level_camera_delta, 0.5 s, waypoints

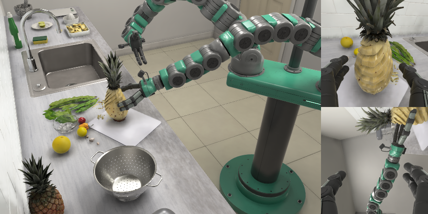R -98 600 1289, 23 -16 -96, 17 98 -12, 118, tips 0 -68 146, 12 67 147, -12 67 147. L -165 718 1072, -93 35 -15, -16 0 99, 105, tips 0 61 148, 12 -62 149, -12 -62 149. Camera 1645, 0 58 81, 100 1 0

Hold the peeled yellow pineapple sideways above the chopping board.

R500500500500500500499t500500500i500500500m500500500 L496499499500500501517t500508497i500492498m500492498
